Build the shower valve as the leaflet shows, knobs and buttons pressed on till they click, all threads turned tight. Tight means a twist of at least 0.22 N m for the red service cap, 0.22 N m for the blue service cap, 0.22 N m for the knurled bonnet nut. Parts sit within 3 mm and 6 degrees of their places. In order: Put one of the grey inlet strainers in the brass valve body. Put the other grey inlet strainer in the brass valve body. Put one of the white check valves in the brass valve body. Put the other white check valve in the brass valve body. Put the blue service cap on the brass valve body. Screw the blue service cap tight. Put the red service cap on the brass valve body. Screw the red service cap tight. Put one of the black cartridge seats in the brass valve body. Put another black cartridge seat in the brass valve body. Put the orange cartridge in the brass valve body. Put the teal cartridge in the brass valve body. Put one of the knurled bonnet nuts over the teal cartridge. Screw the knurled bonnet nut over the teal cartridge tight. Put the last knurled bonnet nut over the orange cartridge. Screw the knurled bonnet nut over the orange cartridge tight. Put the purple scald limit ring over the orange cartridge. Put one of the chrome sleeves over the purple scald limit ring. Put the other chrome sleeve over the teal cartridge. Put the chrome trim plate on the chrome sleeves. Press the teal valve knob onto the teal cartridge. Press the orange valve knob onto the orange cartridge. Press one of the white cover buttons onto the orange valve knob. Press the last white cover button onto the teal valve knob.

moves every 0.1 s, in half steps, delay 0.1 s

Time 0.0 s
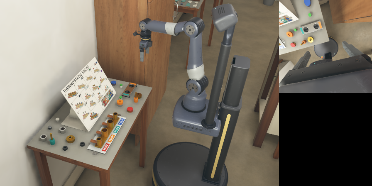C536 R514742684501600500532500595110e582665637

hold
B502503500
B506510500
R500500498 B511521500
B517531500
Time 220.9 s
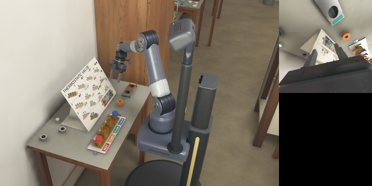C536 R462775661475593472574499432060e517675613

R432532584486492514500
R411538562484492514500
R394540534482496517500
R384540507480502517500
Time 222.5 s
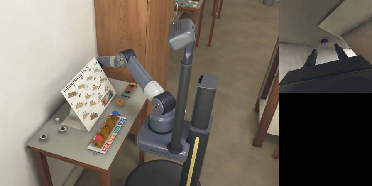C536 R404797665444566450566499425060e487718639

R502498498
R501498496
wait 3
R504516499500500500482
R504534499
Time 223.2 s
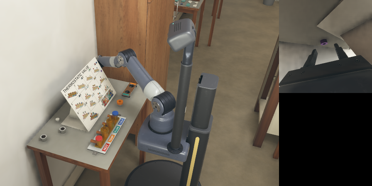C536 R404797665444566450566499425060e487717639

R502526500
hold
R502498498
hold
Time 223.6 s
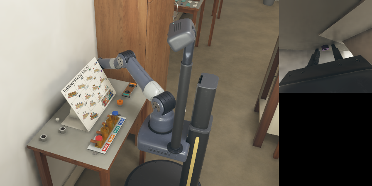C536 R404802665444566450566499425042e486720639

hold
hold
R502498500500500500472
hold
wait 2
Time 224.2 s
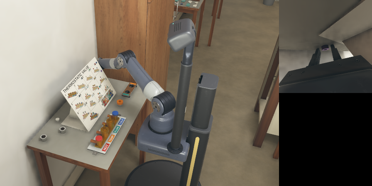C536 R404802665444566450566499425032e486720639

R502498498
hold
R508484501
R519458504500494500500
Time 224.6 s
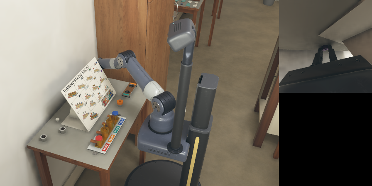C536 R405802665444566450566499425021e486720639

R542442513502484498500
R574446522505474495500
R601454529507466493500
R615456531507460493500
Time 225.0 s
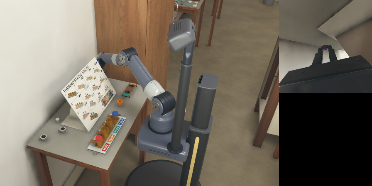C536 R414792668451568445574499433021e490715640

R625458528507454491500
R624458520509454491500
R622456504511454492500
R616458480509452495500
